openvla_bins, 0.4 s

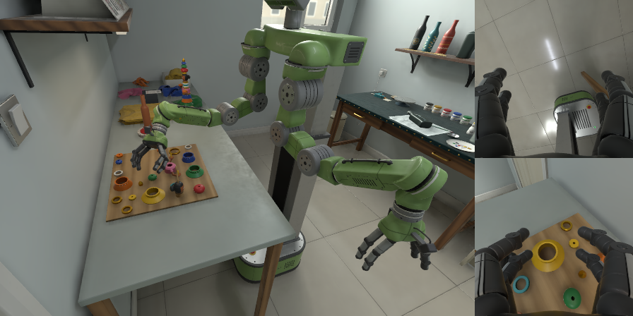R -350 36 871, -17 92 -35, -98 -13 12, 67, tips 18 -41 147, 18 41 147, -18 41 146, -18 -41 146. L 410 272 598, 4 91 41, -100 3 3, 126, tips 18 74 147, 18 -74 147, -18 -74 147, -18 74 147. Base. Camera 664, 4 -83 -56

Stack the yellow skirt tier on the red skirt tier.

136 159 121 128 115 119 135 128 128 128 128 128 128 128 128 128 128 128 128 128 128 128 128 128 128 255 128 128 128 128 128 128 128 128 128 128 128 128 128 128 128
